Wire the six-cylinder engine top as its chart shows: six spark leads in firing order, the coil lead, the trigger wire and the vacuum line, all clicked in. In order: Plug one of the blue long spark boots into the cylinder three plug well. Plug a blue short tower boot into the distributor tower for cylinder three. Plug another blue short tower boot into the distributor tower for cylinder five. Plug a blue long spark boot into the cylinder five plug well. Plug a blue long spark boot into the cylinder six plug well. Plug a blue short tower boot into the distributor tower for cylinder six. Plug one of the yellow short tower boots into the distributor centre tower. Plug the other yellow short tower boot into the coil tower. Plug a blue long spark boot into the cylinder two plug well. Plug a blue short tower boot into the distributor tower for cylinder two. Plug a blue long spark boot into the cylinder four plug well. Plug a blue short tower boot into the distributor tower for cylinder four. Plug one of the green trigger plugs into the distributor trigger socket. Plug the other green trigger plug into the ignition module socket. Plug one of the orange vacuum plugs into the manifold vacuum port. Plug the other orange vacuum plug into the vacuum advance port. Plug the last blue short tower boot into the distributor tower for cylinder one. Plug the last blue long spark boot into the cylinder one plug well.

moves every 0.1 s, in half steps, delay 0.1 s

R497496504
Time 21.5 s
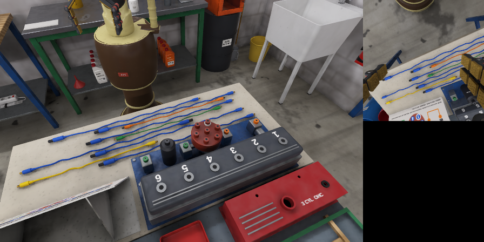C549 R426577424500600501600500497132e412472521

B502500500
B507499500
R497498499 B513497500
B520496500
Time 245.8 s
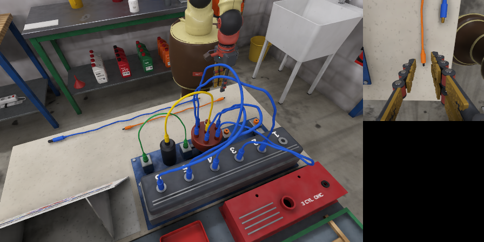C549 R543642424500600501458500591030e533485484

R498508505
hold
R499496503500500500500
hold
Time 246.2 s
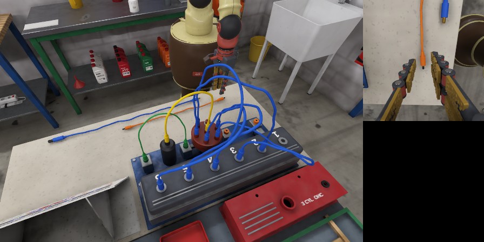C549 R543644425500600500458500591030e533487482

R500500500500500500489
R498506501
R499516503
R501524502
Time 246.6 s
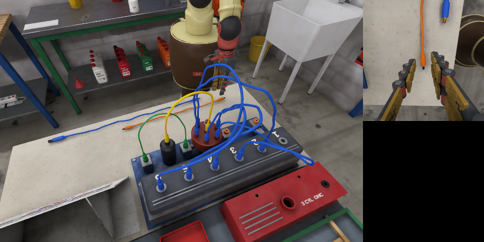C549 R543645424500600500458500591030e533487481

R501530502
R501536502
R499536503
R499532503
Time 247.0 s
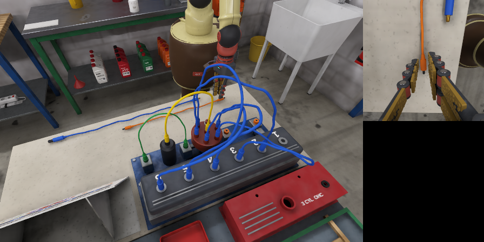C549 R544653424500600500458499591019e535491476

R499526503
R499520503
R497514504
hold
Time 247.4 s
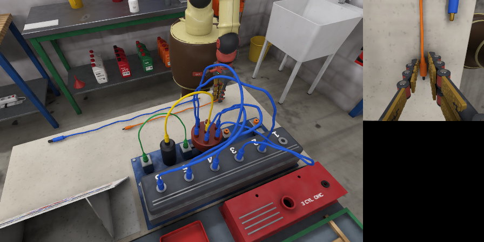C549 R544659425500600500458499591019e535495472

R498498501
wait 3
R498498501500500500481
hold
hold
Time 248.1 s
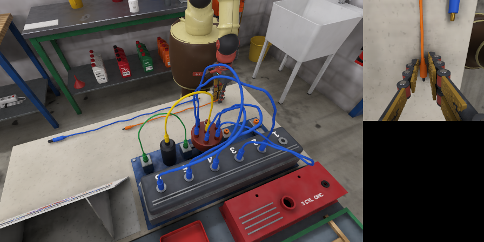C549 R544659425500600500458500591019e535496471

hold
hold
hold
hold
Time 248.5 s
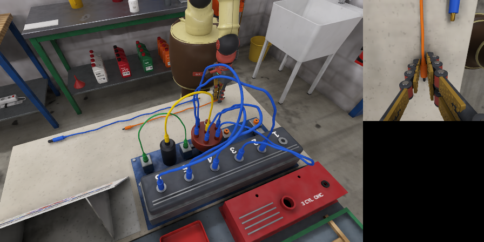C549 R544660424500600500458500591012e535496471

hold
R499492503
R499470503499500503500
R502444499497500506500
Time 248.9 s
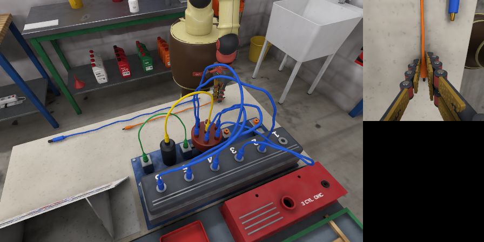C549 R544659425500600500458499591012e536496471

R508426493492500518500
R517422489486500533500
R529432473482500542500
R541446458478500548500
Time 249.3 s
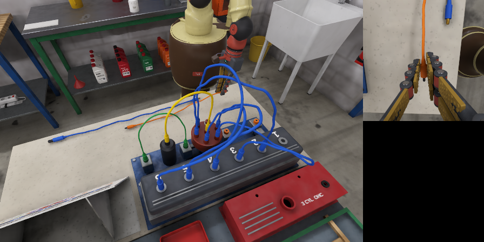C549 R546644422483598493458500591012e539488482

R546462446477500551500
R550468441475498550500
R552472440475498550500
R551470443475498550500
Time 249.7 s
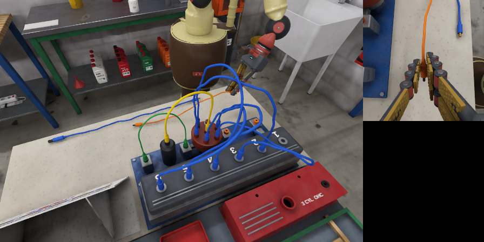C549 R556636410451584478458499591012e555493482

R551472443475500550500
R551474443474498548500
R551476443474498548500
R548474442475498550500
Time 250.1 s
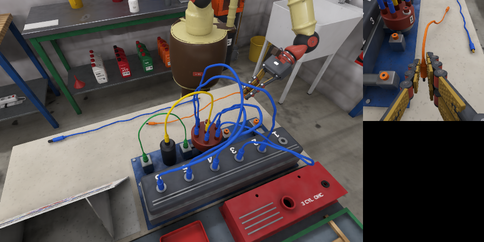C549 R567631398425557465457499591012e574508475

R545476444475498550500
R541482446475498550500
R529498448475498546500
R513516452479498541500
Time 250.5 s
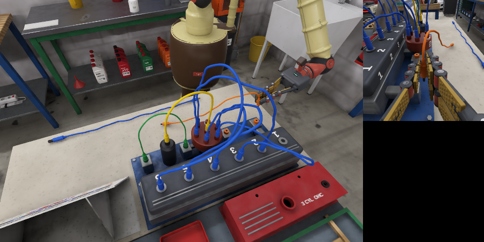C549 R577627385412522459458500591012e589529466

R493532465485498531500
R479542482491498521500
R479530495
R488512502
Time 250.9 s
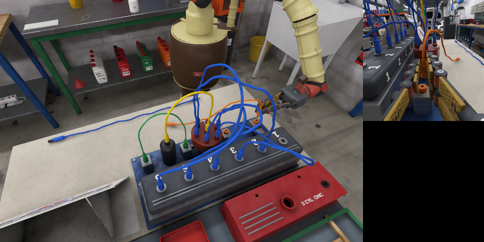C549 R576634378410500457457500590012e594550459

R495500503500498500500
hold
hold
hold
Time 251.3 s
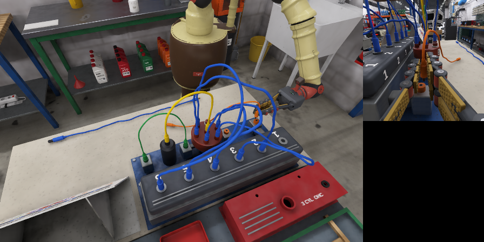C549 R575635378410500456456500590012e593552458

hold
hold
R502498499
R506498494
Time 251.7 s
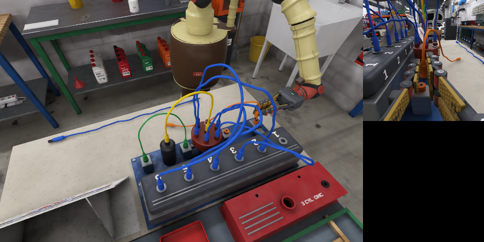C549 R575635378410500456456500590012e593552458

R504498495
hold
hold
hold
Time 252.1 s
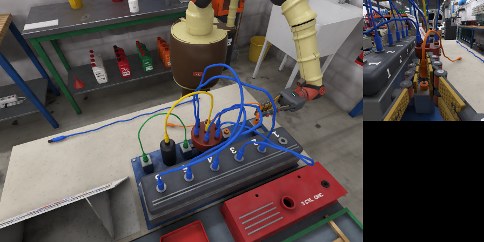C549 R576635377410500456456500590012e594553458

hold
hold
R498502501
R499506503
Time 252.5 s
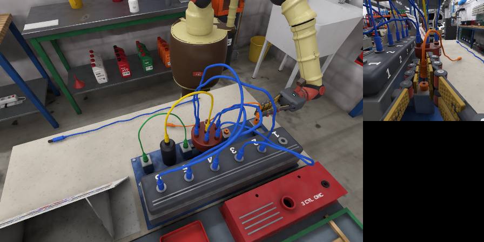C549 R576635377410500456456500590012e594553458

R499508503
R499506503
R496502502
hold
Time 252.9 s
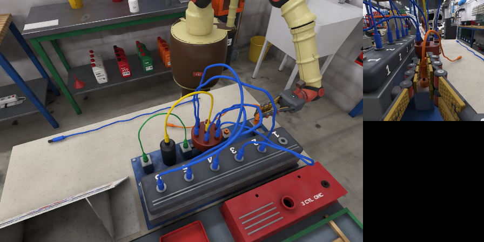C549 R577637377410499456456500590012e594555457

hold
R496506502
R496514502
R496518502
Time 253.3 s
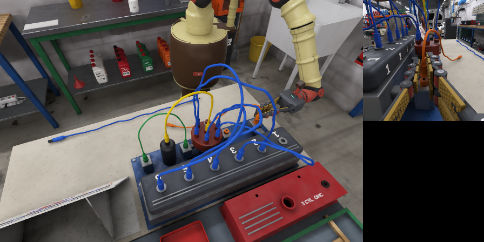C549 R577638377410500456456500590012e594556457

R496520502
hold
hold
R496500502
